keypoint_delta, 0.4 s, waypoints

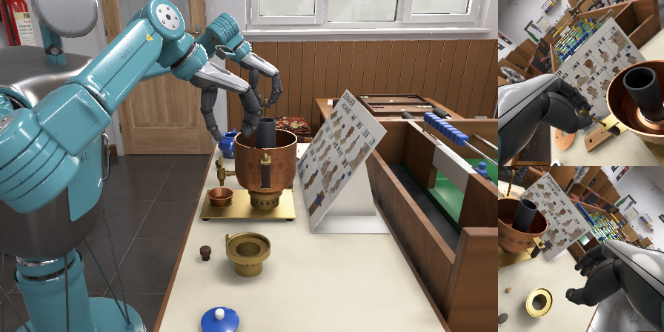R -35 223 679, 8 100 3, 95 -8 31, 37, tips 15 21 124, 24 73 125, 7 73 125. L 43 262 1049, 5 100 -2, -100 5 3, 7, tips 15 -35 124, 24 -56 125, 7 -57 125. Base. Camera 529, 0 40 92, 100 1 0

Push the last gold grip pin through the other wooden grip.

R500500500496500499505499501t500500500i500500500 L500519500505500499492501499t501492498i499505499m499504498 B500500500
